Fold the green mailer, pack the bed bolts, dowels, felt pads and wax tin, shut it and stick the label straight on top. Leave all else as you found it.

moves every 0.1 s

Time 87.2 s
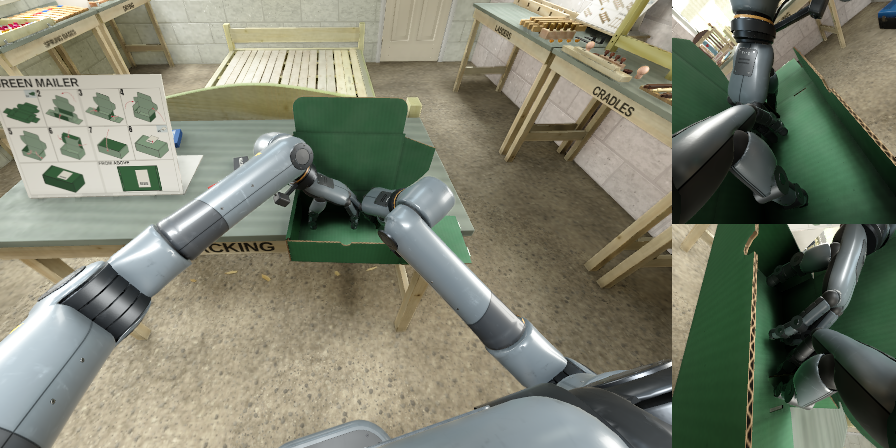C548 R522624364523590536421496562000t515537624i524550624m506551622r487551620e580614268 L493623361500600500401500488080t517501623i528405625m506405625r483405621e421580287 E485548

L500519502
hold
L498513503
hold
Lm500498501
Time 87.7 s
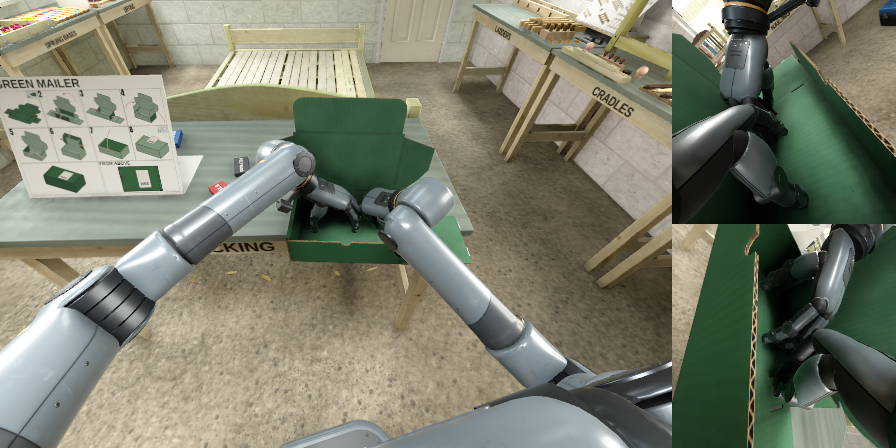C548 R522625365523590536421496562000t515537624i524550624m506551622r487552620e580614269 L493624361500600501401501488080t517502623i528405625m506406624r483405621e422581287 E485548

Re506497499 Lm500497501
R502518503e519488504
Re529479509 Lt500498501
Re531475511 Lm500496501
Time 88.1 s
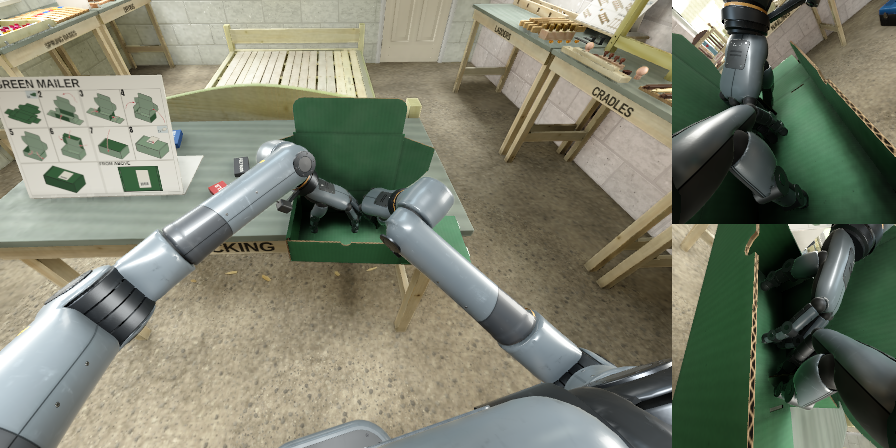C548 R522625365523590536421496562000t515537624i524550624m506551622r487552620e586609272 L493624361500600501401501488080t517502623i528405625m506407624r483405621e422581287 E485548

Re528473511
R502518503e526472512
Re523471512 Lm500495501
Re521470512
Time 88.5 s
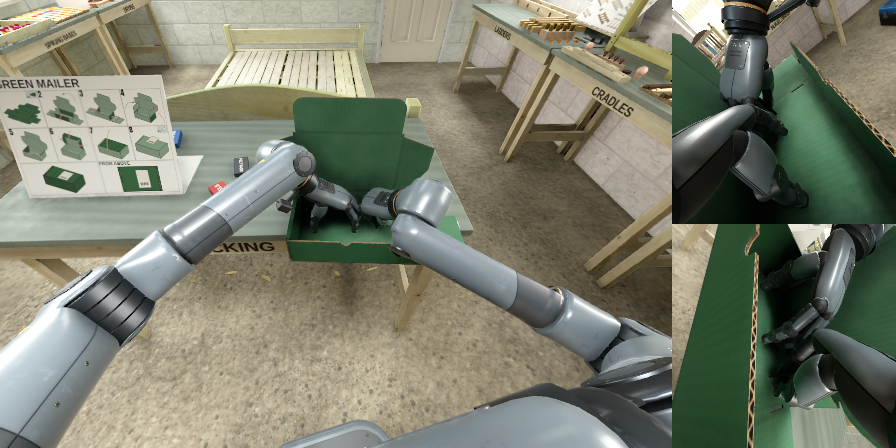C548 R522625365524590536421496562000t515537624i524550624m506551622r487552620e597596278 L493624361500600501401500488080t517502624i528405625m506406624r483405621e422581287 E485548

Re518469512
R502517503t504521492i499490496m500497499r500499500e514473510 Lt500498500m500494502
R502513502t501505499i500498499m500499500e508483506 L498515503
R502509502t500499500i500501500m500501500r500501500 L498516503
